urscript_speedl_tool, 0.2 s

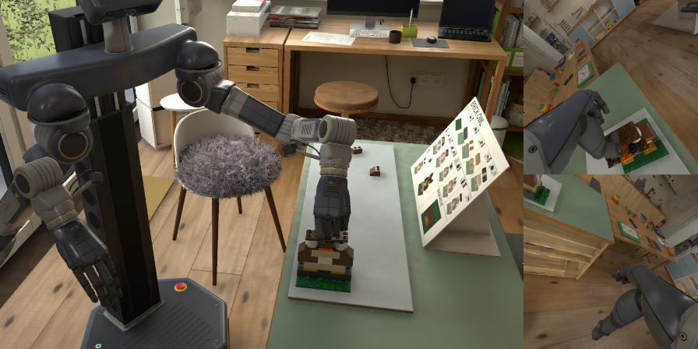R -334 706 762, 0 100 0, 76 0 -64, 96, tips 15 -12 123, 21 106 124, 4 106 125, -13 107 122, -28 104 102. L 130 695 887, -1 100 0, 16 1 99, 23, tips 16 -20 108, 17 -73 108, 7 -43 74, -10 -41 66, -21 -39 60. Base. Camera 1601, 0 51 86, 100 0 0

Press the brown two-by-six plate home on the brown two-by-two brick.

speedl(in_tool([0.000, 0.000, 0.000, 0.00, 0.00, 0.00]), a=5) # right
rq_move(0) # right
set_thumb([0.000, 0.000, 0.000]) # right
set_index([0.000, 0.000, 0.000]) # right
set_middle([0.000, 0.000, 0.000]) # right
set_ring([0.000, 0.000, 0.000]) # right
set_little([0.000, 0.000, 0.000]) # right
speedl(in_tool([-0.051, 0.002, 0.027, 0.00, 0.00, 0.00]), a=5) # left
rq_move(197) # left
set_thumb([0.000, -0.003, -0.005]) # left
set_index([0.000, 0.000, 0.000]) # left
set_middle([0.000, 0.000, 0.000]) # left
set_ring([0.000, 0.000, 0.000]) # left
set_little([0.000, 0.000, 0.000]) # left
set_base([0.000, 0.000, 0.00])
